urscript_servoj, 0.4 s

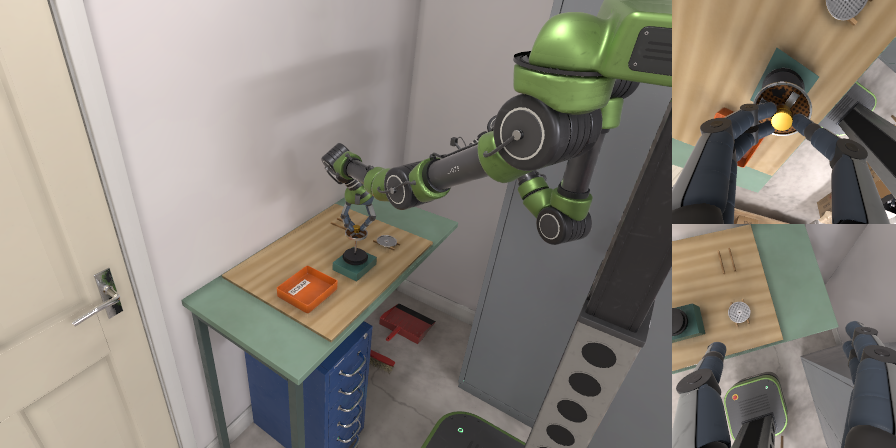R joints 33 -10 133 46 -104 75, 443 -342 1134, 50 -17 -85, -20 -98 8, 126, tips 0 -75 146, 12 74 147, -12 74 147. L joints -22 46 39 31 -111 53, 606 -48 1029, 0 1 -100, -90 -44 0, 17, tips 0 17 145, 12 -17 147, -12 -17 147. Torso joints 812. Base. Camera -57 962 1795, 50 -68 -53, -80 -60 2
servoj([0.5723, -0.1825, 2.3205, 0.7970, -1.8118, 1.3056]) # right
rq_move(0) # right
set_thumb([0.000, -0.075, 0.146]) # right
set_index([0.012, 0.074, 0.147]) # right
set_middle([-0.012, 0.074, 0.147]) # right
servoj([-0.3860, 0.8003, 0.6880, 0.5328, -1.9452, 0.9233]) # left
rq_move(222) # left
set_thumb([0.000, 0.017, 0.145]) # left
set_index([0.012, -0.017, 0.147]) # left
set_middle([-0.012, -0.017, 0.147]) # left
set_torso([0.812])
set_base([0.000, 0.000, 0.0000])

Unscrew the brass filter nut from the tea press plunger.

servoj([-0.3559, 0.5663, 1.1024, 0.6886, -1.5632, 1.7376]) # left
rq_move(253) # left
set_thumb([0.000, 0.006, 0.140]) # left
set_index([0.012, -0.007, 0.143]) # left
set_middle([-0.012, -0.007, 0.143]) # left
set_base([0.000, 0.000, 0.0001])
